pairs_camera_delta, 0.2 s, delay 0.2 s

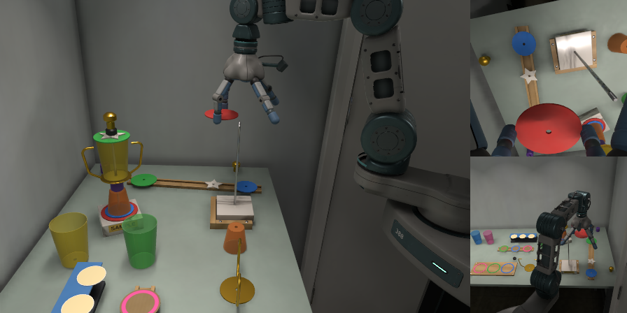R 15 -116 922, -6 91 42, -79 21 -57, 160, tips 0 -126 136, 130 0 132, 0 76 159, -76 0 159. Base. Camera 553, 5 -91 -41

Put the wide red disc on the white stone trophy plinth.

position x=+32 y=-31 z=-65 rotation rx=-0.7 ry=+5.2 rz=+2.1 thumb thumb_x=+0 thumb_y=+0 thumb_z=+0 index index_x=+0 index_y=+0 index_z=+0 middle middle_x=+0 middle_y=-1 middle_z=+0 ring ring_x=+1 ring_y=+0 ring_z=+0 | base forward=+0 left=+0 turn_left=+0.0
